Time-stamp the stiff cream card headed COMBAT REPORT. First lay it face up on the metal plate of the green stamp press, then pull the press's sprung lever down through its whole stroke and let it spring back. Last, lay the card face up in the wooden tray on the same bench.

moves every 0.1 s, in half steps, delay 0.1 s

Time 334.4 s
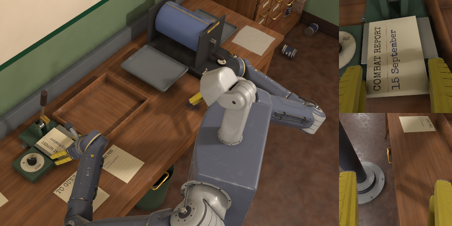C549 R564856560442562446432500573110e661826534 L426876521445572541559500581097e456837411

hold
hold
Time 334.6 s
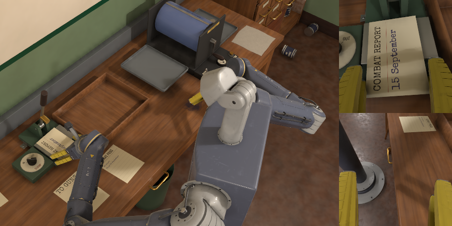C549 R564856560442562446432500573110e661826534 L426876521445572541559500581098e456837411

hold
hold
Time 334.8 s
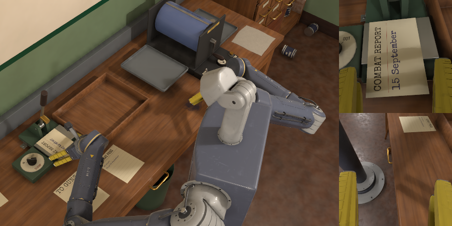C549 R564856560442562446432500573110e661826534 L426876521445572541559500581110e456837411

hold
L503480497
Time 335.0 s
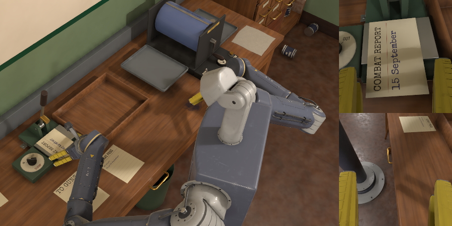C549 R564856560442562446432500573110e661826534 L426876521445572541559500581110e456837411

L507460496
L505442497
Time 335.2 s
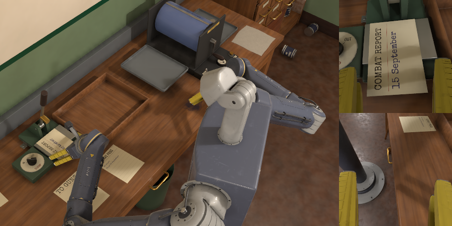C549 R564856560442561446432500573110e661826534 L427873521445572541559500581110e456837411

L505436497498500500486
L500420502
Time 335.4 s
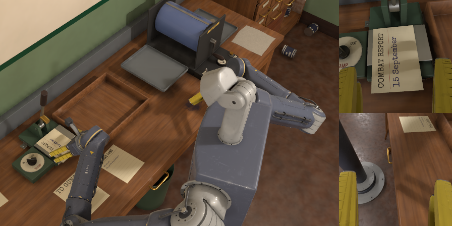C549 R564856560442561446432500573110e661826534 L428867521444572541559500581110e455836411

L496406507500500500474
L494398510502502501500
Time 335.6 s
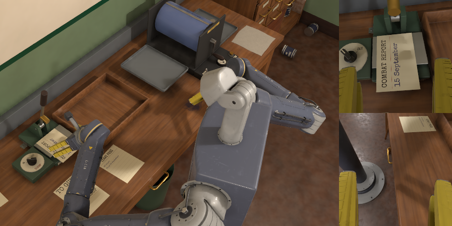C549 R564856560442561446432500573110e661826534 L428858521444572541559500580106e453833412

L493396512500502502470
L493396512500500502500e481456531
